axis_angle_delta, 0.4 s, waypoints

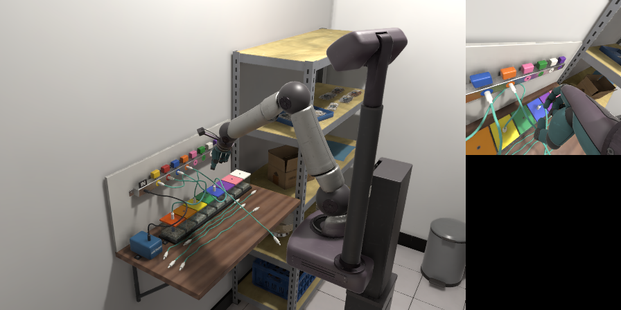R 616 -88 1098, 22 18 -96, 54 -84 -3, 11, tips 17 28 107, 18 66 108, 6 43 74, -10 40 66, -21 39 60. Base. Camera -328 1153 1854, 51 -76 -41, -83 -56 0

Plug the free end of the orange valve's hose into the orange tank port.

position: -6.4 -0.7 -1.6; rotation: -0.60 0.14 0.79 30.1; gripper: 1.2; thumb: 0.0 -0.1 0.0; index: 0.0 0.0 0.0; middle: 0.0 0.0 0.1; ring: 0.0 0.0 0.0; little: 0.0 0.0 0.0
base: 0.0 0.1 0.0
